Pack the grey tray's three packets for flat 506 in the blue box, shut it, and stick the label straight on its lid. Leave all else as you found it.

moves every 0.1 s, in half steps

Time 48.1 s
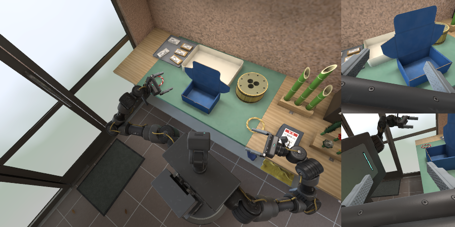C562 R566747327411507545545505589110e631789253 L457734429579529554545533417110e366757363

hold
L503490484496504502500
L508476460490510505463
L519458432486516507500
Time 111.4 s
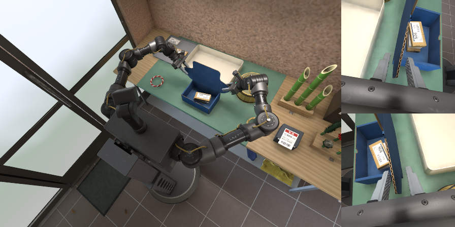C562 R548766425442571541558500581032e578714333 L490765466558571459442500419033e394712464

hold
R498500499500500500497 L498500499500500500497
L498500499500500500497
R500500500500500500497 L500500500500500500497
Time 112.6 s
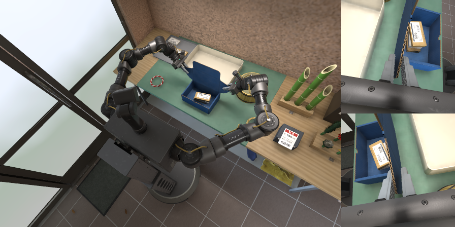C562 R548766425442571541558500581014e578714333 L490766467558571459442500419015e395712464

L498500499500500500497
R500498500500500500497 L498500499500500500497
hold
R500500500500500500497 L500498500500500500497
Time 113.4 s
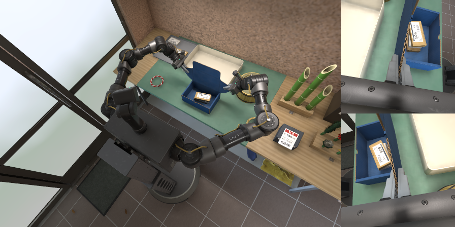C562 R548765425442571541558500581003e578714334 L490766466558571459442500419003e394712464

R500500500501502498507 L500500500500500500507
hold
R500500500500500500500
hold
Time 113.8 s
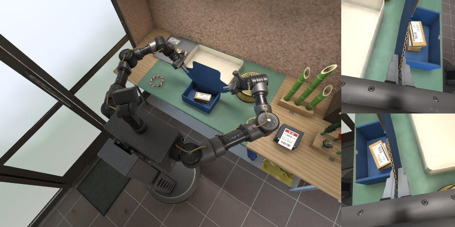C562 R548765425442571541558500581003e578714333 L490766466558571459442500419003e394712464

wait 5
R501500498
hold
hold
R501500496500510500500 L497500497500492500500
R498500493500520500500 L497500495500480500500
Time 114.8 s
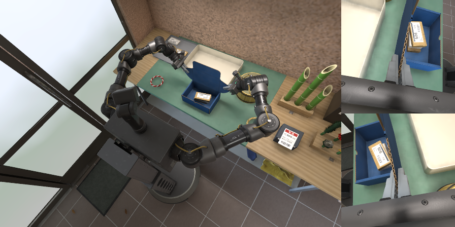C562 R548765425443571542560500580003e578714332 L490766466558571460443500418003e393713464

R493502489501536498500 L493500489500466500500
R489502488500548500500 L492500485500452500500
R485500487502560501500 L493500481499440502500
R482500487502566501500 L496500480497434500500
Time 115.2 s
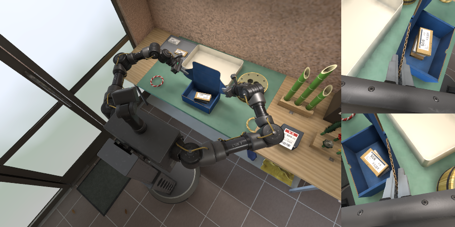C562 R546765422463571560585499553003e582719321 L489766463569571484477501403003e381719465

R479500487500572500500 L498500477498430499500
R478502492499574502500 L501500477499428502500
R475502495499574502500e491484545 L504500477499426502500
R476502498499572502500 L507502480499426502500
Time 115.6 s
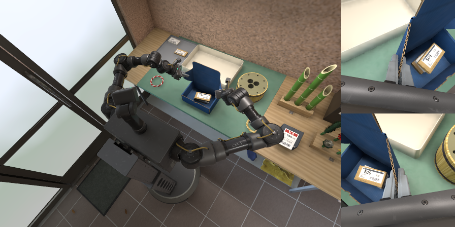C562 R542765421493571570599500511003e582720321 L489765459569571515521501402003e382720465

R476502503500568500500e469446610 L508502481497430500500e603452493
R476502506502564501500e448414629 L511502483498434499500e626420481
R478502507502562501500e422384641 L513502485500436500500e642394463
R479502509499560502500e396374640 L514500486499440502500e647384441
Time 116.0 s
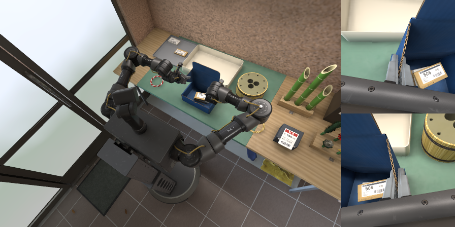C562 R537766421529571565592500460003e572704346 L491766455552571548567500426003e406706461

R484500510499552502500e390390619 L513500490499448502500e626402432
R487500510500542500523e398414589 L511500493500456500523e603426435
R492500506500526500500e433448551 L508500497501472498500e562458455
Re469476521
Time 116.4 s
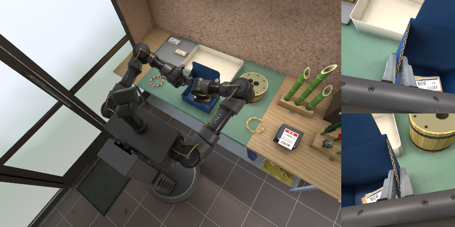C562 R535766423544571555578500438017e552686364 L493766453539570559584500446017e427691449

R500500500500502500500
hold
R498500499
hold
R498492493500492500500e506486487 L491492498500506500500e485484503
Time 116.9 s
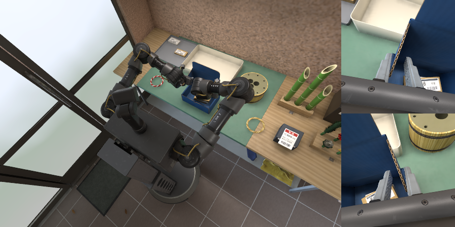C562 R535766423544571555578500437026e552685365 L493766453539570560584500446026e427690449

R497484485500482500500e519470466 L484484494500516500500e464464509
R499470467500466500500e548462425 L469470490500534500500e421446522
R500458453500452500500e587482377 L456458486499550502500e374458543
R512456449499440502500e618522330 L450456494499562502500e325506564
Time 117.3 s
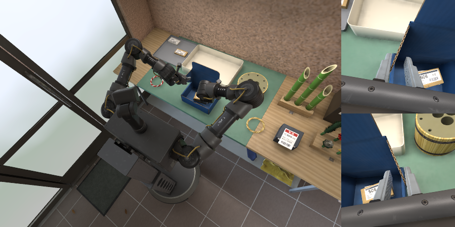C562 R535762419535571562587500451026e561680351 L489762452547570553574500433026e413682453

R525462455499436502512e619558305 L451462508499566502512
R534470466500434500500e597578306 L456470523498566499500
R542474473500430500500e565576325 L461474533498568499500
R544480485502430501500e537562364 L470480538498570499500
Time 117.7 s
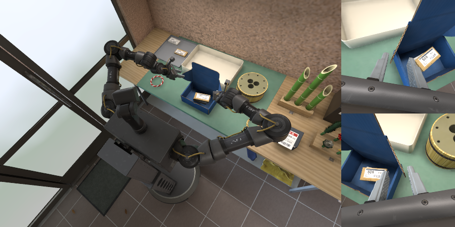C562 R541754410501572570600500499038e580692315 L478754455566571523533500406038e376692462

R548486496502430501500 L482488545500570497500
R548496509506432502500 L495496549498568493500
R543504518510436506500 L504504545496564489500
R533512523518442513500 L510512537494558479500
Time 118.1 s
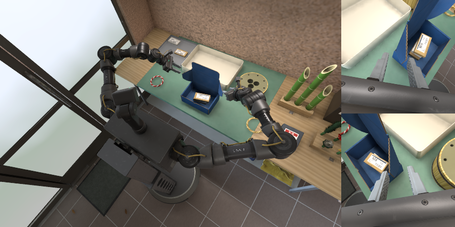C562 R550753410467569565590501544038e583700303 L476753464572569490486499401038e365700462

R520516522526448519500 L516516527488552468500
R509520523530454526500 L520518517483546462500
R506520524533456529500 L521520513483544459500
R506520521529462527500 L518518510484536463500
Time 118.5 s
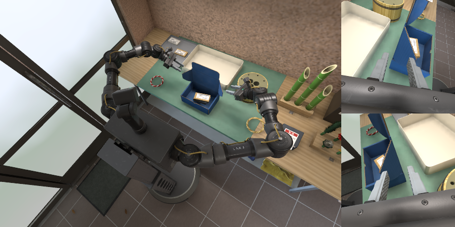C562 R553756415436548560569502572038e584710309 L480756468577548458454498411038e369712464

R505516515523470522500 L512516508488528471500
R501508508515482513500 L506508502493518481500
hold
hold
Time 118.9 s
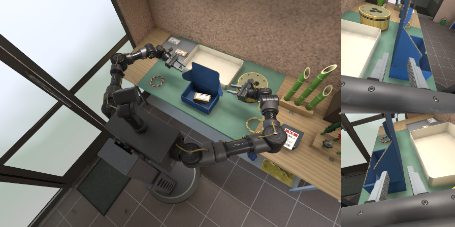C562 R554758418424534555558500581038e583717315 L482759470576534445441500419038e375719465

hold
hold
R490502505 L508502494
R478502510 L514502483
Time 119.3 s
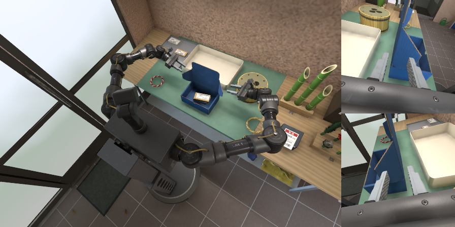C562 R554758418424534555558500581038e583717315 L482758469576534445442500419038e375719465

R462504517 L525502471
R452504525 L534504463
R447504531 L542504463
R450502534 L548504462
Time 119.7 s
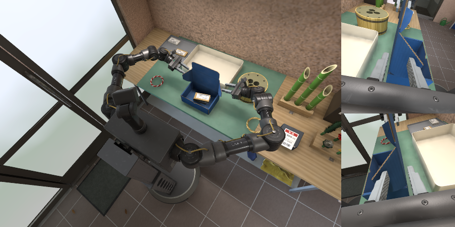C562 R545759422424534555558500581038e582718318 L489759463576534445441500419038e378721465

R450500537 L551500465
R452500538500500500494 L551500465500498500494
R455502538 L550500469
R460500537 L548500475
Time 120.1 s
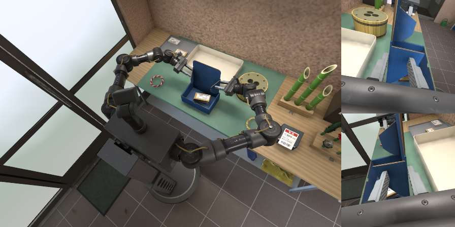C562 R535759430424534555558500581035e581720325 L498759456577534446442500419037e385722465

R470498532500500500494 L540500481500500500500
R481498523500500500494 L529500488500500500494
R491500513500500500494 L515500495
R498500506500500500494 L506500500500500500494
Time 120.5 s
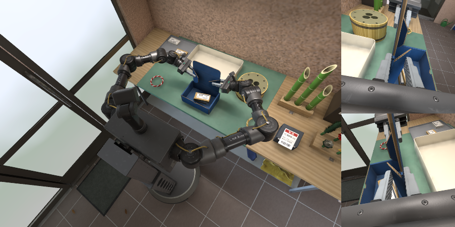C562 R531759434423534554558500582024e579720330 L504759453576534445442500419027e390723464

R499500502500500500494
R500500500500500500494 L500500500500500500494
R500500500500502500494
R500500500500502500495 L500500500500500500494
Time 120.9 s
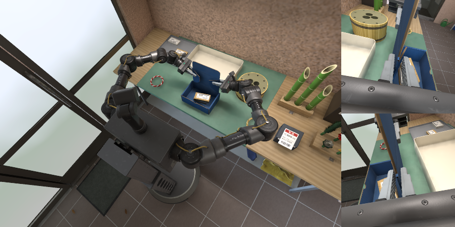C562 R531759435423534554558500582013e579720331 L505759453576534445442500419016e391723464

R500500500500500500496
R500500500500500500497 L500500500500500500497
hold
L500500497500500500497
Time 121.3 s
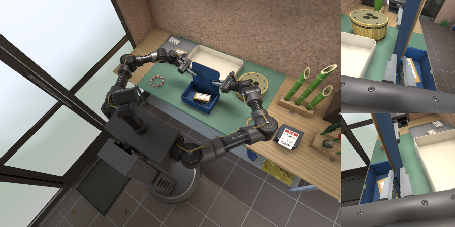C562 R531759435423534554558500582009e579720331 L505759454576534445442500419009e391723464

R498500496505502497497e505496494 L497500495505500497500
R495502490511502493500e506492484 L493500489509500492500
R489502482519502487500e509498471 L487500481518498489500
R484504476526502482500 L482502474523498483500
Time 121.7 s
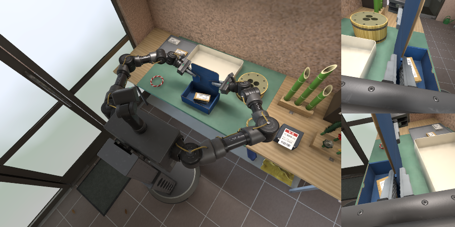C562 R530759433424534556557492582009e580719328 L503759452578534448442508419008e388723464

R479508472532502478500 L478506471529500478500e452506501
R478512471535502475500 L478510468535500475500e455504501
R479516469538502474500 L478514468536500473500
R479518469538502474500 L478516468536500473500
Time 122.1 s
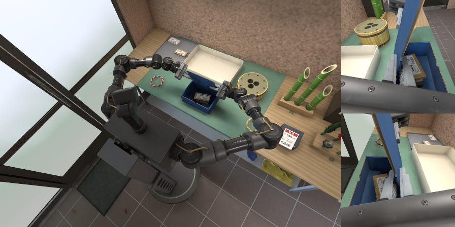C562 R525761427430532564553464577009e582721320 L499761446584532456446537424008e378724464

R479520469536502476500 L479520469533500473500
R479524472536502476500 L479522469533500473500
R482524474535502477500 L481524473532500475500
R483524477532502478500 L481524476531500476500
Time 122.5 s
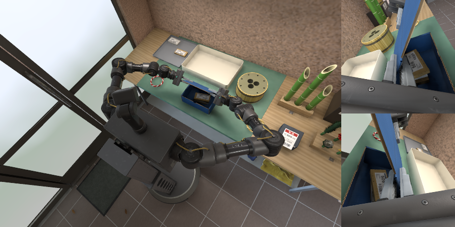C562 R521765421435527571544437564009e583725313 L495766440589527464455563437008e372729463

R487522481528502482500 L486522480525500480500
R490518487522502487500 L489518485519500484500
R495512493514502493500 L494510492511502491500
hold
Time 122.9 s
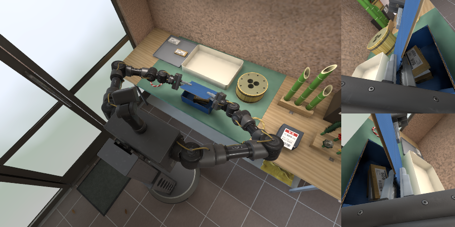C562 R519769418438523575537424554009e583729310 L493769437592523467462576447008e369733462

hold
hold
R502500501502502501517
hold
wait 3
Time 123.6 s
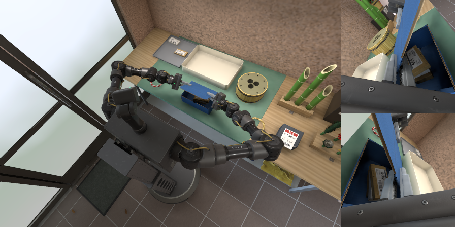C562 R519769418438523575536423553010e583730310 L493769437592523467462577448008e369733462

hold
hold
L498500499498500499500
R504496493
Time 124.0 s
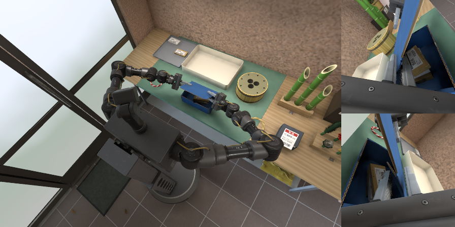C562 R519769418439522576537423552026e582730310 L493769437592523467462577448008e369733462

R514492480
R528488464
R541484448
R546474442493506502474
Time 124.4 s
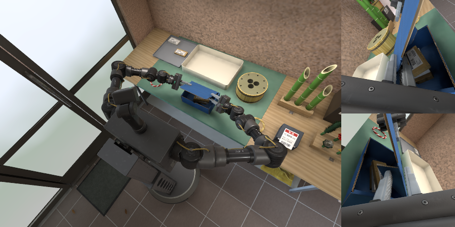C562 R525767411439522576537423552026e583728301 L493769437592522467463577448008e368733462

R541462451479514503500
R524450475466522506500e503442463
R499446504456530505500
R474450528455532504500
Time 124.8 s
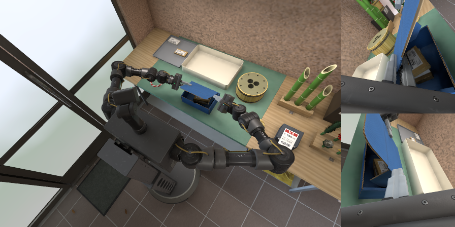C562 R529757406451539578549439562000e584718293 L493769437592522467462577448008e368733462

R455454538459532505500
R439460540466530506500
R424466540471528507500e481420621
R417474539474526506500e469412629
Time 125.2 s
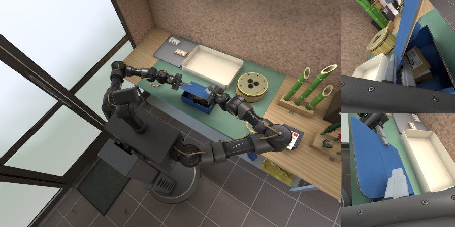C562 R516750414465555575564456563000e583704312 L493769437592522467462577448008e368734462

R416480536475526508500
R420484532476526506500
R428490526476528506500
R438492521479530506500
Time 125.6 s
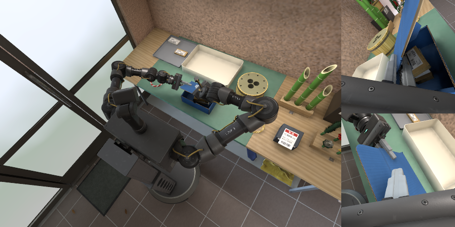C562 R501747420476566571577468556000e571686338 L493769437592522467462577448008e369734462

R442496519479534506500
R446502511482532506500e403420583
R452508504486526504500
R467510498490518502500
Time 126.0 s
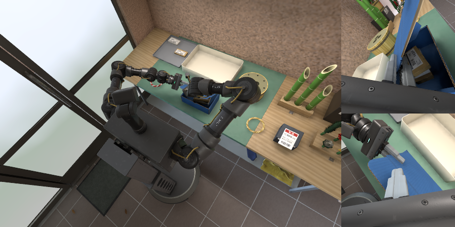C562 R491747422486573567587476544000e553671354 L493769437592522467463577448008e369733462

R484508497
hold
hold
hold
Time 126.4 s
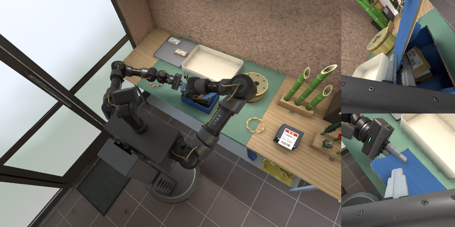C562 R489748422489574566588477541000e549669357 L493769437592522467463577448008e368733462

R490512497500498500500
R479524490500496500500
R475530486500496500500
R475528484
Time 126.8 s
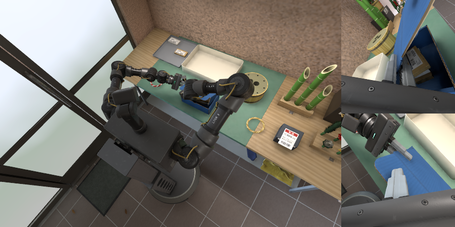C562 R486752420488574566587477542000e548671360 L492769437592522467462577448008e368733462

R473534485
R472544487
R477554493
R482558500 L506494502
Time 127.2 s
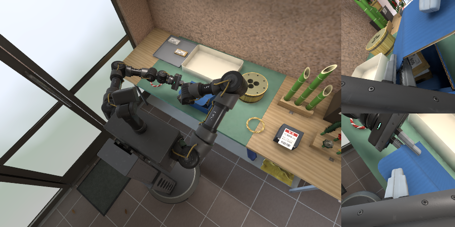C562 R482761418488574566587476542000e543675367 L492770437591523466462577449008e368734462

R492556506
R501554508e507552519 L506496500500496497500
R510550513
R511548518 L504496498500498497500
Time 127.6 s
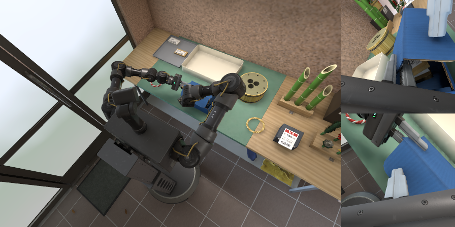C562 R482771420488574566587476542000e544685371 L492770437592523467462578450008e368734462

R515542523 L504496498500498497500
R516536524 L501498498501498496500
R516528521 L498500496502498494500
R513522516 L495504493505500494500
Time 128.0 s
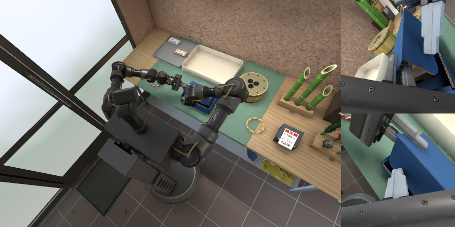C562 R485777424487574566587477543000e549694371 L492771436592521468465580452008e368735462

R506520508 L494508492506500492500
R505520504 L493512489505498491500
R502522501 L492516488498498493500
R500520500 L492518485491496495500
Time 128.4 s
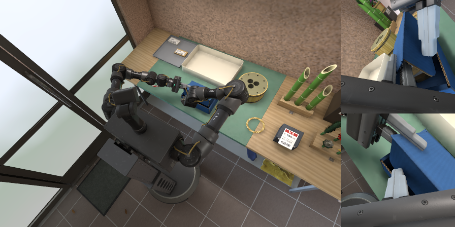C562 R485780424487574566587477543000e550698371 L492773436594519471469584455009e367738461

R498514496 L492520485488496495504
R497510495 L492522485485498495504
R495504496 L492522488487500497500
R497498497 L495522490488500498504e501516496
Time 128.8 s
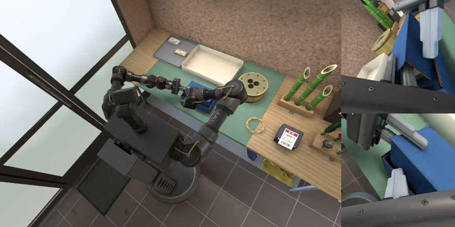C562 R483782423487575565587477543000e549700372 L491775434595514472474582450012e366742460

L497518492
L497514495494500500504
hold
hold
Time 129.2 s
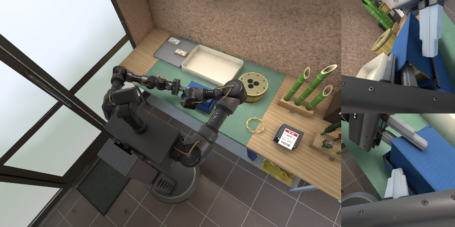C562 R483782422487575565587477543000e548700372 L491776434595513473474582449013e366743460

hold
R498486496
R499472489
R512452489
